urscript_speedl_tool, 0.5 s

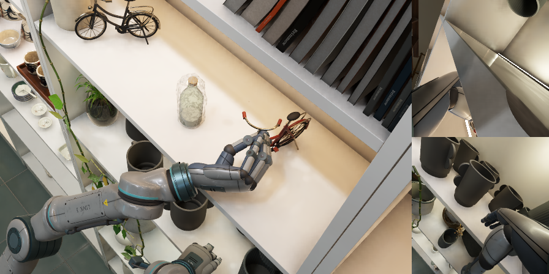R 33 1059 363, 0 100 0, 58 0 81, 93, tips 15 -10 122, 21 103 119, 4 105 123, -13 105 119, -28 101 98. L 136 635 444, 57 -31 76, -79 2 61, 0, tips 16 -40 121, 22 -56 122, 4 -52 122, -12 -51 119, -27 -53 107. Camera 1098, 5 82 57, 100 -7 0

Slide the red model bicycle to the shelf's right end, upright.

speedl(in_tool([0.000, 0.000, 0.000, 0.00, 0.00, 0.00]), a=5) # right
rq_move(0) # right
set_thumb([0.000, 0.000, 0.000]) # right
set_index([0.000, 0.000, 0.000]) # right
set_middle([0.000, 0.000, 0.000]) # right
set_ring([0.000, 0.000, 0.000]) # right
set_little([0.000, 0.000, 0.000]) # right
speedl(in_tool([0.002, -0.008, 0.002, -0.02, 0.00, -0.04]), a=5) # left
rq_move(255) # left
set_thumb([0.000, 0.000, 0.000]) # left
set_index([0.000, 0.000, 0.000]) # left
set_middle([0.000, 0.000, 0.000]) # left
set_ring([0.000, 0.000, 0.000]) # left
set_little([0.000, 0.000, 0.000]) # left
